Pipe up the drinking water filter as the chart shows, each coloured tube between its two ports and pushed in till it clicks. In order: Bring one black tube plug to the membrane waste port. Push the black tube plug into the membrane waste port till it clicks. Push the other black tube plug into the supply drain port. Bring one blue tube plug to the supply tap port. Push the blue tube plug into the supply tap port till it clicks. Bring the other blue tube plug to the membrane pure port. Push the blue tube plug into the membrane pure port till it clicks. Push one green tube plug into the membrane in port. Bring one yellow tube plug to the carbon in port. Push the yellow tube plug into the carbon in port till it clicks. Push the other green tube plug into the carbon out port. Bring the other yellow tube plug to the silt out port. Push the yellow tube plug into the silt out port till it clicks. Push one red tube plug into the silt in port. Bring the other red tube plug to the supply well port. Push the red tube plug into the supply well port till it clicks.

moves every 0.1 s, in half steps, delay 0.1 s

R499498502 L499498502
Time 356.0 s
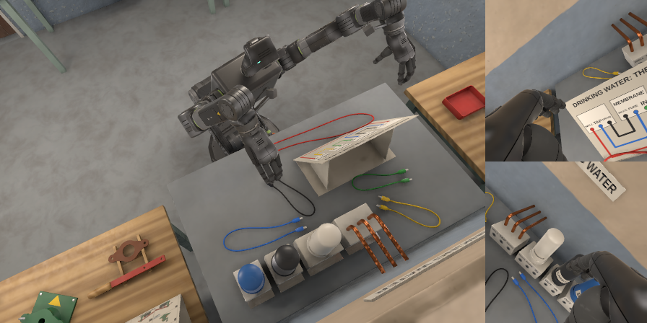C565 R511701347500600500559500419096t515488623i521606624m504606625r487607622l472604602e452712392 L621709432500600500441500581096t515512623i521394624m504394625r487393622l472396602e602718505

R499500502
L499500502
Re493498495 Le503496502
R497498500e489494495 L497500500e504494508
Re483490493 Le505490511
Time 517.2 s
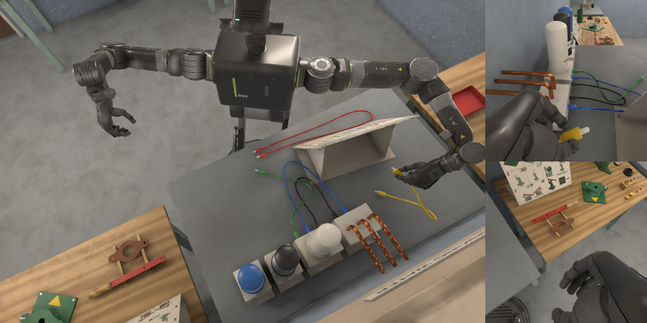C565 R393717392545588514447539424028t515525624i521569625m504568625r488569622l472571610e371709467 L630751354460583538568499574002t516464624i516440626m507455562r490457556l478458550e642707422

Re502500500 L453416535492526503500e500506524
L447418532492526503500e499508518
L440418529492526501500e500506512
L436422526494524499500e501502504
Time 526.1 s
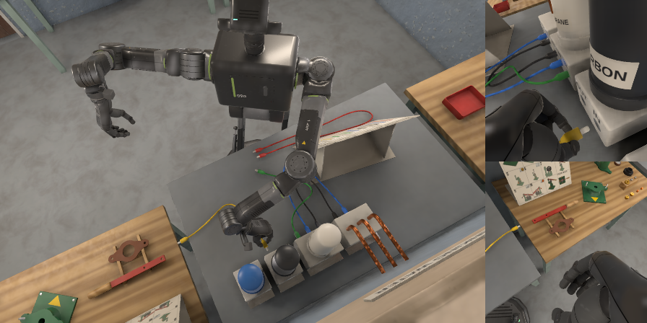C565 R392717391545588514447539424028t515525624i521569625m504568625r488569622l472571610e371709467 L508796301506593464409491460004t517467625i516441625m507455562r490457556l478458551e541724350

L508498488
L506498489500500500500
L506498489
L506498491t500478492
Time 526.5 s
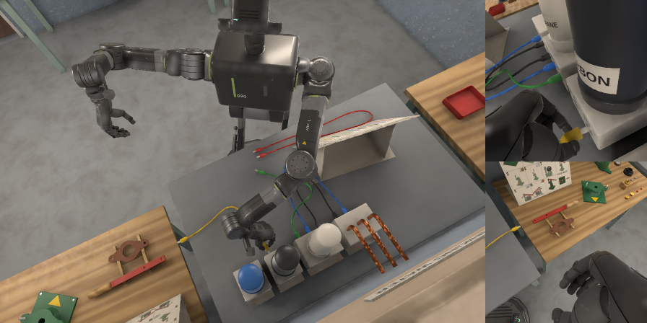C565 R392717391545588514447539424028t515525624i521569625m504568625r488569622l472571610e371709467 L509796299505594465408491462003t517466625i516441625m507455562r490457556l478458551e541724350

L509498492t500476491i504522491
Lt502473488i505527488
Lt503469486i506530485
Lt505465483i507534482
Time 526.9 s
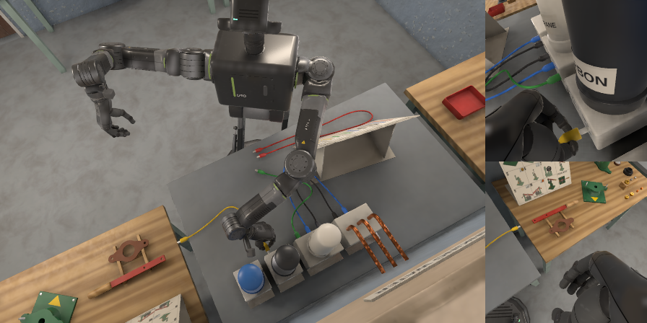C565 R392717392545588514447539424028t515525624i521569625m504568625r488569622l472571610e371709467 L509796298505594466408491462003t515466624i516440626m507455562r490457556l478458551e540724350

Lt506462480i508538478
Lt506459477i509541475
hold
Lt507460477i509541474
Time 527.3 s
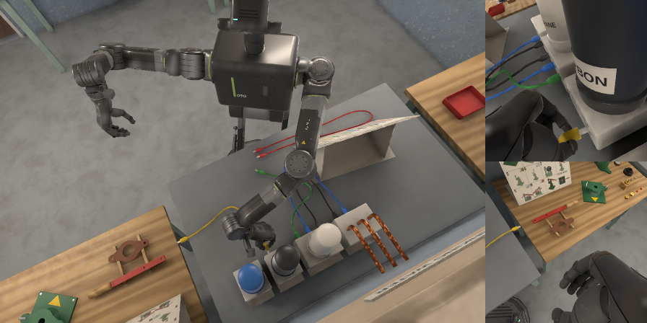C565 R392717391545588514447539424028t515525624i521569625m504568625r488569622l472571610e371709467 L509796298505594466408491462002t514464624i516440626m507455562r490457556l478458551e540724350

hold
hold
hold
hold
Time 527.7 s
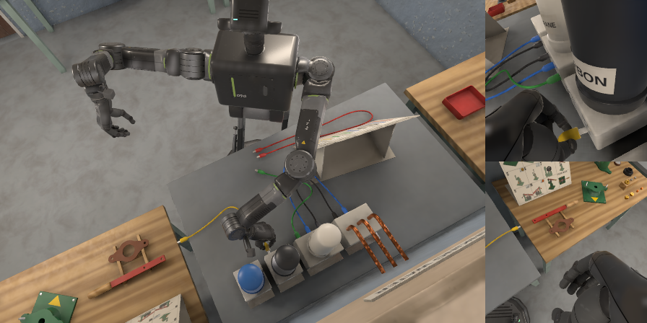C565 R392717391545588514447539424028t515525624i521569625m504568625r488569622l472571610e371709467 L509796298505594466408491462001t514463624i515439626m507455563r490457556l478458551e540724350

hold
hold
hold
hold
Lt508462479
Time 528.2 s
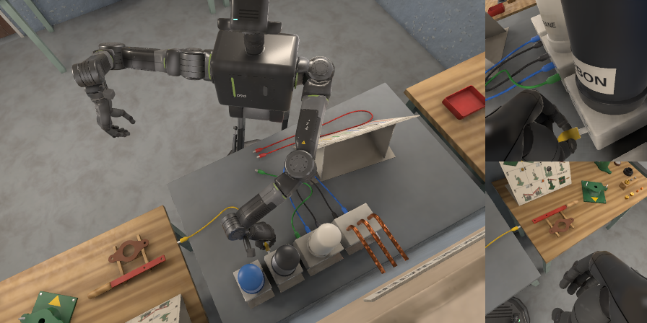C565 R392717391545588514447539424028t515525624i521569625m504568625r488569622l472571610e371709467 L509796298505594466408491462001t514463623i515439626m507455563r490457556l478458551e540724350

hold
L506498497
L503498504
L499498508
L498498511
L496498511t506466482i508539478
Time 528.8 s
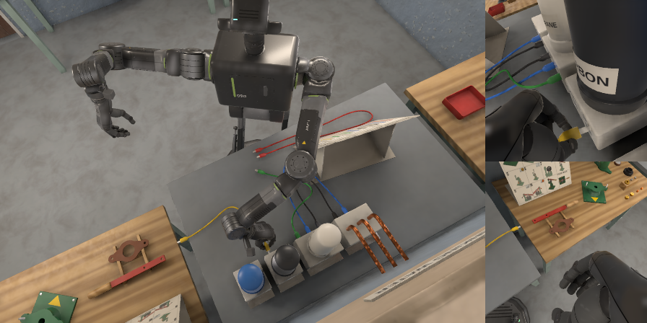C565 R392717391545588514447539424028t515525624i521569625m504568625r488569622l472571610e371709467 L509796299505594465408491462001t516464624i516439626m507455563r490457556l478458551e541724350

L497498509t504473487i506532484m499500499r500499499l500499499
Lt502480492i505525489
Lt500482493i504522491
Ll501501500
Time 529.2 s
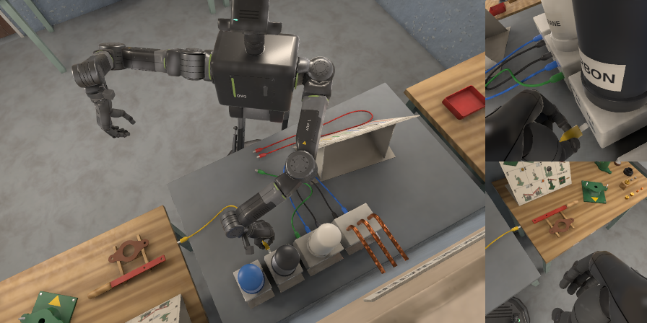C565 R392717391545588514447539424028t515525624i521569625m504568625r488569622l472571610e371709467 L508796300505594465408491462002t519464624i515440625m506455562r490456555l477457550e541724350

Lt499481493
hold
hold
hold
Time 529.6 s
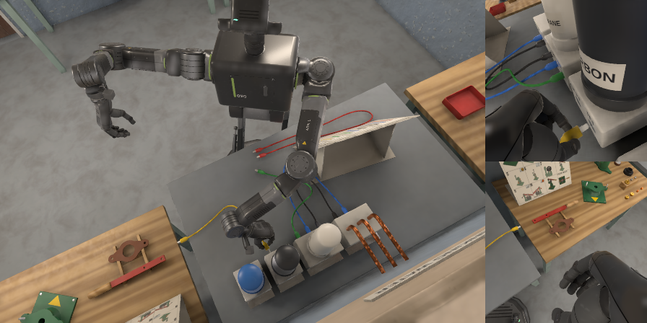C565 R392717391545588514447539424028t515525624i521569625m504568625r488569622l472571610e371709467 L508796300505594465408491462003t519465624i516440625m506455562r490456555l478458550e541724350

hold
hold
hold
hold
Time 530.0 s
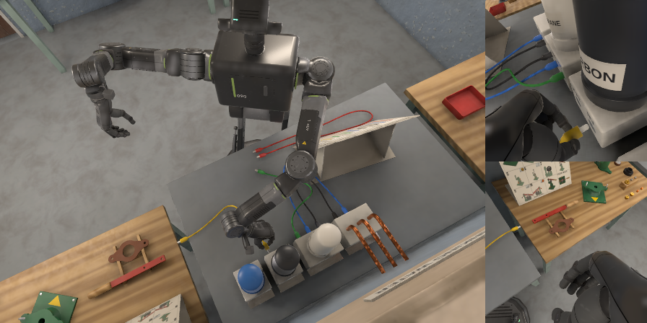C565 R392717391545588514447539424028t515525624i521569625m504568625r488569622l472571610e371709467 L508796300505594465408491462003t518466624i516440625m506455562r490456555l478458550e541724350

hold
hold
hold
hold
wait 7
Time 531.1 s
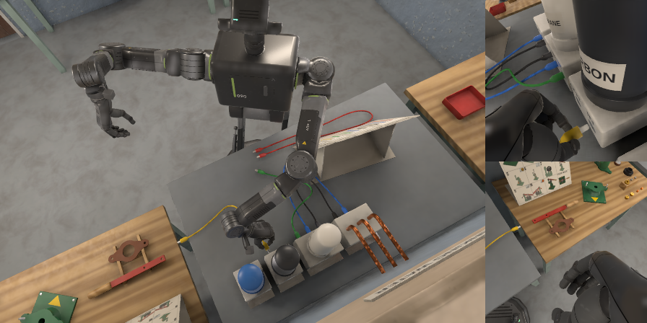C565 R392717391545588514447539424028t515525624i521569625m504568625r488569622l472571610e371709467 L508796300505594465408491462003t518466624i516440625m506455562r490456555l478458550e541724350

L502502502t499481493m500500501r500501501l500500501
L502506500
L502506500
L502502498
L505500495
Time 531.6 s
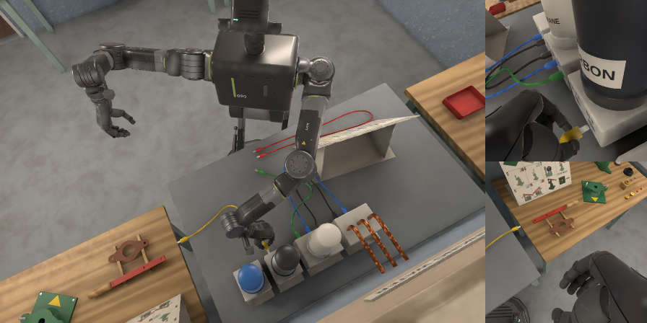C565 R392717391545588514447539424028t515525624i521569625m504568625r488569622l472571610e371709467 L508797300505594465408491462003t517466624i516440625m506455562r490457556l478458551e540725350

L507498493
L508498490
L508498490
hold
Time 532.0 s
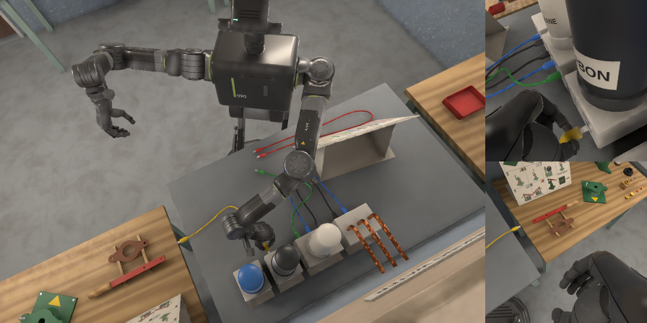C565 R392717391545588514447539424028t515525624i521569625m504568625r488569622l472571610e371709467 L509797299505594465408491462003t517466624i516440625m506455562r490457556l478458551e540725351

L504498497t500478492i503524490
Lt501474489i504528487
Lt502471487i504532484
Lt503468484i502536480
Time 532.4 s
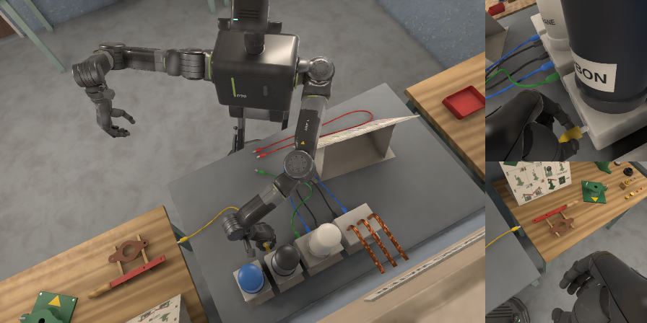C565 R392717391545588514447539424028t515525624i521569625m504568625r488569622l472571610e371709467 L510797298505594466408491461002t517465624i521439626m506455563r490457556l478458551e540725351

Lt506464481i506538477
Lt506471486i506528485r500499499
Lt505477491i504522490m500500499l500500499
Lt504481493i503518493
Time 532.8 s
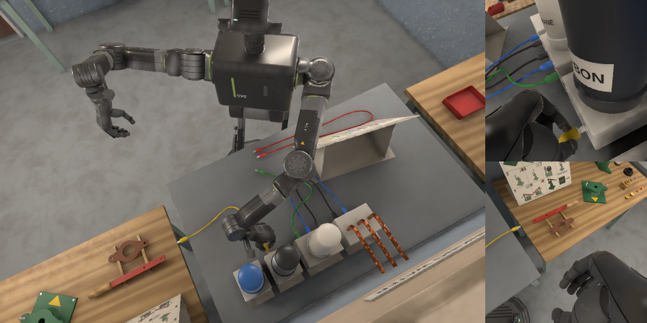C565 R392717391545588514447539424028t515525624i521569625m504568625r488569622l472571610e371709467 L509797298505594465408491462001t515464624i516443625m506455563r490457556l478458551e539725351

Ll501500500
L502498502498500500500m500500501
L502498502491498497500
L502498502487498496500
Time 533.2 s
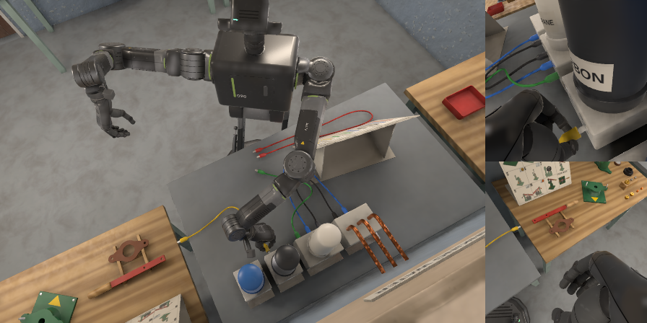C565 R392717391545588514447539424028t515525624i521569625m504568625r488569622l472571610e371709467 L509797298505594465408491462002t516465624i516442625m506455562r490456555l478458550e539725351

L505498495
L506498489496500499500
L507498482t504477491i504522490r500501500
L509496480t505473488i505527487
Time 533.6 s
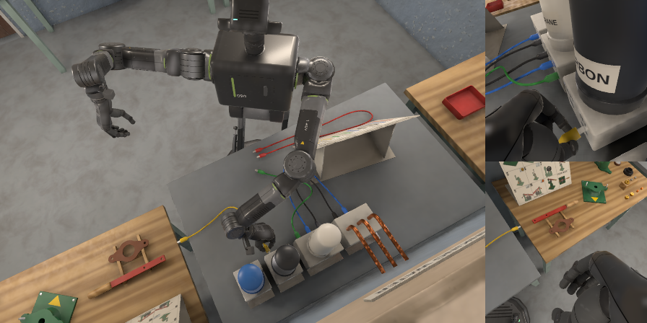C565 R392717391545588514447539424028t515525624i521569625m504568625r488569622l472571610e371709467 L510797297507591460408490462003t515466624i516441626m506455563r490456555l478458550e539725351

L510496476t506469486i506532484
L508496478t507466483i504537479
L507498481t509463480i508540476
L505498481t510461478i510542474
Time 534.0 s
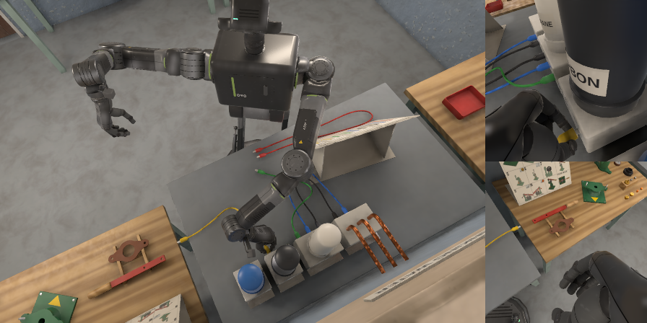C565 R393717392545588514447539424028t515525624i521569625m504568625r488569622l472571610e371709467 L510797295507592460408490461002t514464624i515439626m506455563r490457555l478458550e538725351

L504498479
L506498479t510463479i510544473
L506498479t508463479i510544474
hold
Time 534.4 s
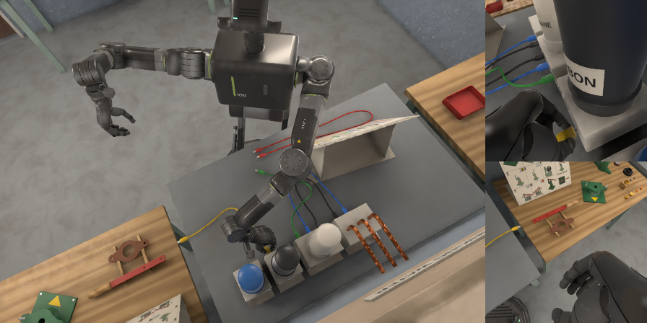C565 R392717392545588514447539424028t515525624i521569625m504568625r488569622l472571610e371709467 L510797294507592461408491461000t513461623i515436626m506455563r490457555l478458550e536726352

L509502480
L512502486
L513502494
L512502500
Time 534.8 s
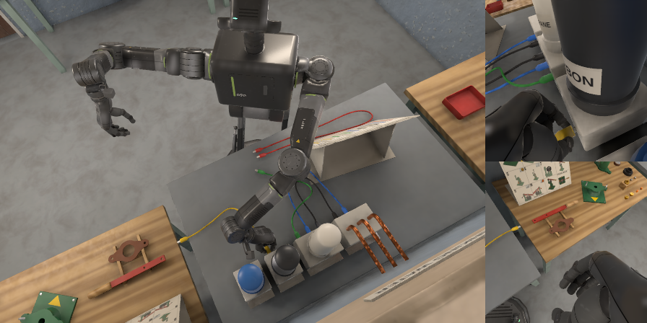C565 R392717392545588514447539424028t515525624i521569625m504568625r488569622l472571610e371709467 L510797294507592461408490461000t512459622i515434626m506455563r490457555l478458550e536726352

L509502504
L507500507500500498500
hold
hold
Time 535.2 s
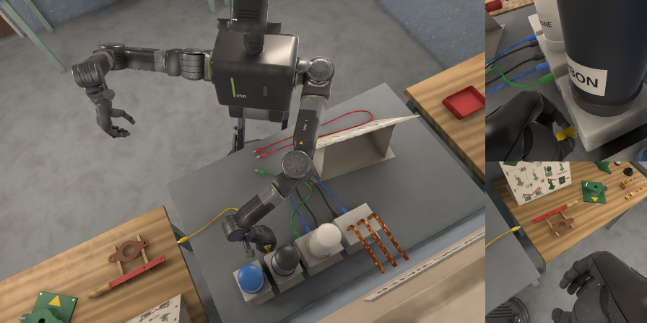C565 R392717391545588514447539424028t515525624i521569625m504568625r488569622l472571610e371709467 L510797295507591460408490462000t513460623i515436626m506455563r490457555l478458550e539725351

hold
Lt507464479i510545475
hold
Lt504475488i506531487
L507502507t501494498i501508498
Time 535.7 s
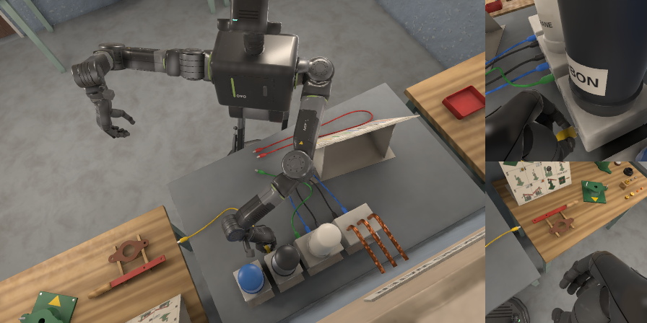C565 R392717391545588514447539424028t515525624i521569625m504568625r488569622l472571610e371709467 L510797295507591460408490462000t513460623i515436626m506455563r490457555l478458550e538725351

L504500511500498500500t501500500i500499500
L499498518500494500500t500500499i499497500
L496496523502492500500t500499499i500496500
L497496519502494500500t499499499i500496500
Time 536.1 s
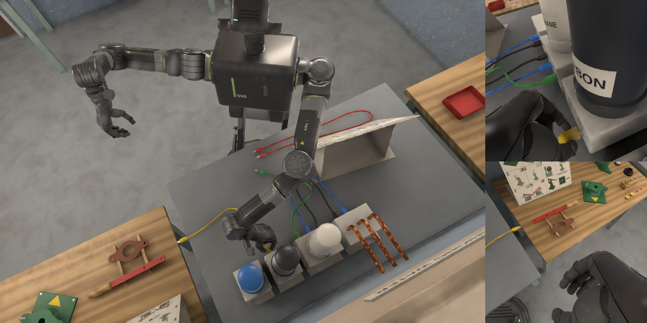C565 R393717391545588514447539424028t515525624i521569625m504568625r488569622l472571610e371709467 L510797297508591459409490460006t515466624i515435626m506455563r490457555l478458550e539725351

Lt499506500i500494500m500500502r500501502l500501501
Lt500509500i500497500m500502506r500502506l501502505
Lt500503501i500507500m500502511r500502510l501502509
Lt501502501i500507500m500501509
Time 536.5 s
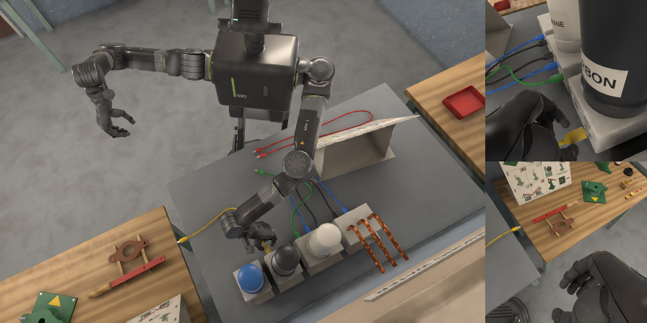C565 R392717391545588514447539424028t515525624i521569625m504568625r488569622l472571610e371709467 L510796298509591460410491458014t514472624i515430626m506456567r490459560l479460554e539725351

Lt501501501i501507500
Li501507499l500500501
Li501507500
Li500506500
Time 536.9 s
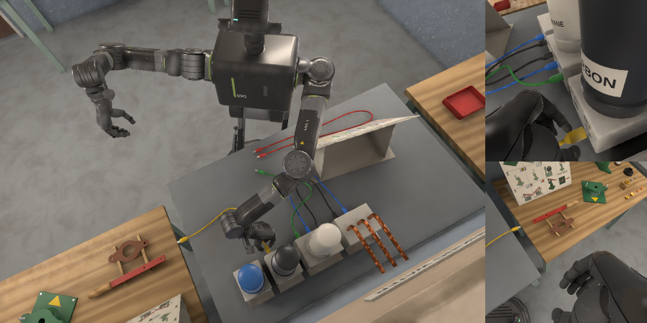C565 R392717391545588514447539424028t515525624i521569625m504568625r488569622l472571610e371709467 L510796298509591460410491458010t515473625i516440626m506457574r490459566l479461560e539725351

L502498502t500496499i500503499
Lt501484495i502514494m500500498r500500499l500500499
Lt503470489i505527486m500500497r500500497l500500497
Lt505459480i508537476m500500497
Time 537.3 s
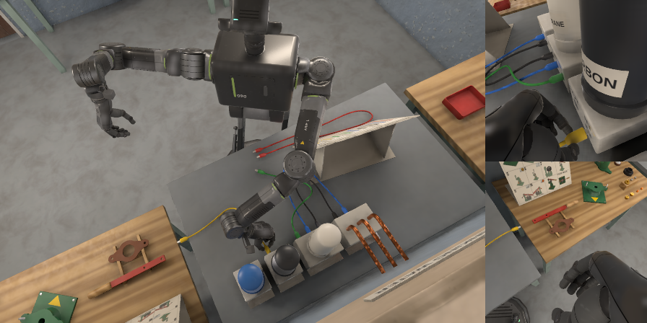C565 R392717391545588514447539424028t515525624i521569625m504568625r488569622l472571610e371709467 L510796299509591460410491458005t515470624i516443625m506456573r490459565l479461559e539725351

L502498500i508537476m500500497r500500497l501499497e498508502
L503498495t505460480i508538475m500500497r500500497l501499498e499510504
L505498491m500500497l501499498e492510503
L503498485m500500497r500500497l500500498e489508506
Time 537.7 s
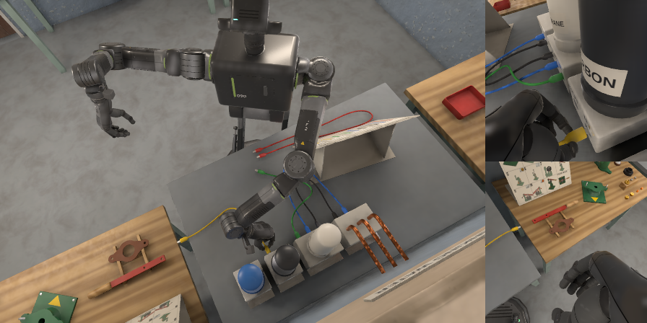C565 R392717391545588514447539424028t515525624i521569625m504568625r488569622l472571610e371709467 L510796298509591461410491458003t514467623i516443625m506456569r490459561l479460555e539726351

L505498481e485508507
L507498481t507463480i509541474m500500497r500499497l500500498
L510498478
L510498478t508466482i510543473m500500497r499499498l500499498
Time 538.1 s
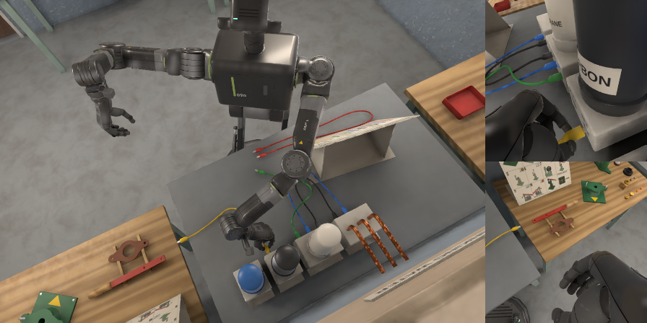C565 R392717392545588514447539424028t515525624i521569625m504568625r488569622l472571610e371709467 L509796298509592461410491458001t513464623i515440626m506456566r491459558l479460553e537728352

L510498476
L510496476t507465481i509543474m500499498r499499499
L506496479498500500500
L506496479
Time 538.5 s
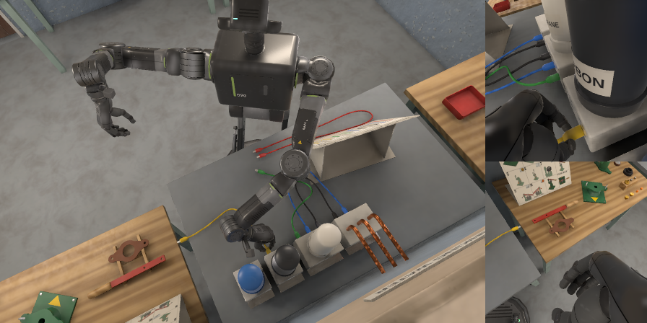C565 R393717392545588514447539424028t515525624i521569625m504568625r488569622l472571610e371709467 L509796296509592462410491458001t513463622i515438626m506455563r490458557l478459552e536728352

L506498479
L509500480
L510502486
L511500494
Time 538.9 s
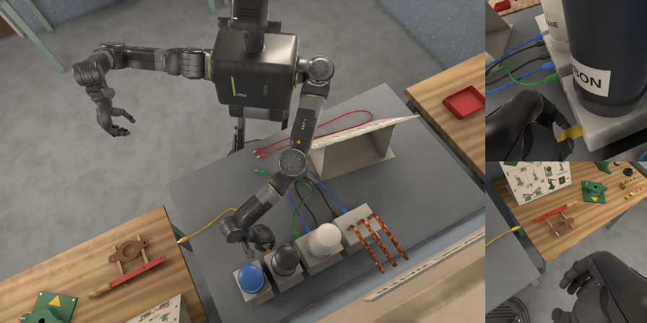C565 R392717392545588514447539424028t515525624i521569625m504568625r488569622l472571610e371709467 L509796296509592462410491457000t512461622i515436626m506455563r490458557l478459551e535728353

L511500502
L509498506
L507498507
L507498507
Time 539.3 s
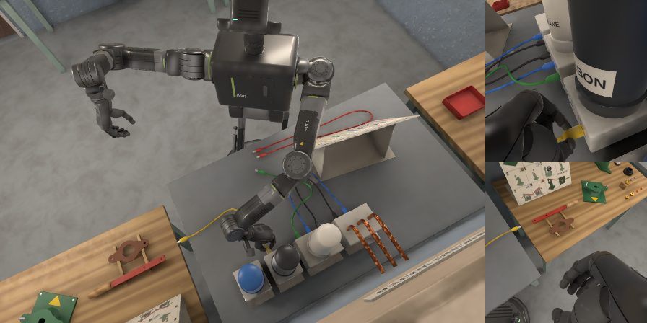C565 R392717391545588514447539425028t515525624i521569625m504568625r488569622l472571610e371709467 L510796297509591461410490458001t513462622i516437626m506455563r490458557l478459551e538727352

hold
hold
hold
Lt504476489i505530486
Lt501494498i501508498
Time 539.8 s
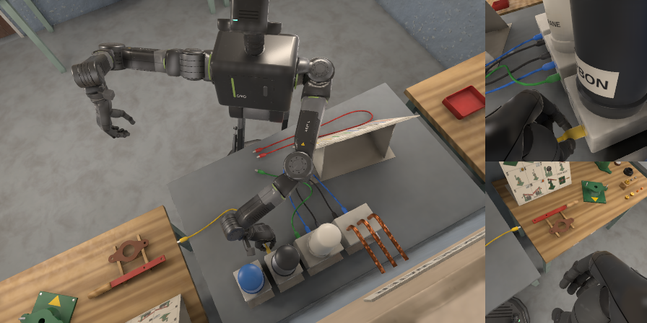C565 R392717391545588514447539424028t515525624i521569625m504568625r488569622l472571610e371709467 L510796297509591460410490458001t513463622i516438626m506455563r490458557l478459551e539727351

Lt500500499i500499500
Lt500500499i500498500
Lt500500499i499497500
Lt501500500i499497500
